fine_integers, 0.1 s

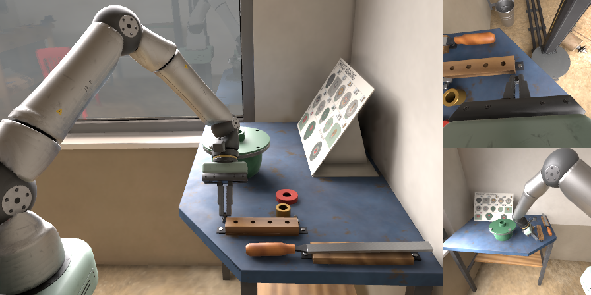R 315 -348 27, -64 -1 -77, 0 100 -1, 7. Camera -461 -428 553, 91 9 -41, 8 -100 -5
31474,-34751,2672,-42,-24419,86,715

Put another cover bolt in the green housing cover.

31511,-35070,4287,129,-24619,-53,602
